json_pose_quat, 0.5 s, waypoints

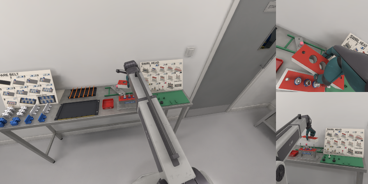R 766 72 195, -11 13 -99, 94 -31 -14, 51, tips 15 13 122, 24 79 123, 7 79 123, -8 28 65, -17 31 57. Base. Head -12 43. Camera 36 154 786, 72 -15 -68, -21 -98 0
{"arm": {"position": [0.766, 0.072, 0.195], "rotation": [0.083, -0.810, -0.581, 0.005], "gripper": 0.051, "thumb": [0.015, 0.013, 0.122], "index": [0.024, 0.079, 0.123], "middle": [0.007, 0.079, 0.123], "ring": [-0.008, 0.028, 0.065], "little": [-0.017, 0.031, 0.057]}, "base": [0.000, 0.000, 0.000], "head": [-0.210, 0.750]}

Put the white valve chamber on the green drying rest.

{"arm": {"position": [0.863, 0.049, 0.182], "rotation": [0.078, -0.934, -0.349, -0.015], "gripper": 0.036, "thumb": [0.018, 0.045, 0.113], "index": [0.022, 0.058, 0.120], "middle": [0.006, 0.060, 0.118], "ring": [-0.008, 0.028, 0.063], "little": [-0.016, 0.031, 0.058]}}
